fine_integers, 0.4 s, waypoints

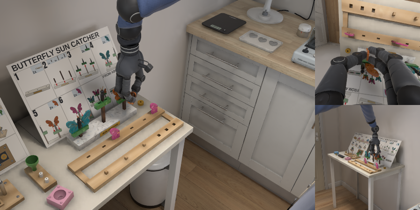R 835 50 130, 0 -4 -100, -39 92 -4, 0, tips 0 -12 176, 15 10 178, -15 10 178. Base. Camera 10 489 844, 65 -43 -63, -52 -85 6
83506,4997,12968,6191,-30723,692,0,0,-1232,17590,1517,988,17771,-1517,996,17766,0,0,0

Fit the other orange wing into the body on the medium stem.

86877,3078,15377,16113,-26372,674,0,0,-269,17169,1517,253,17432,-1517,270,17427,-2,-3,2
